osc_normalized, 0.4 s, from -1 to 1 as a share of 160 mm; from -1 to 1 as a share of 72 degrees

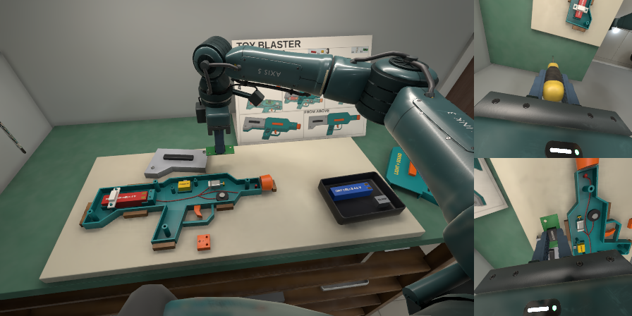R 529 -127 101, 0 0 -100, -98 21 0, 17. L 586 277 301, 1 0 -100, -98 21 -1, 29. Base. Head -19 43. Camera 108 -27 460, 69 -24 -68, -33 -95 0

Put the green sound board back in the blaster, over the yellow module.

[-0.205, 0.464, -0.031, 0.000, 0.000, 0.000, 1.00, 0.000, 0.000, 0.000, 0.000, 0.000, 0.000, 0.99, 0.000, 0.000, 0.000, 0.000, 0.000]
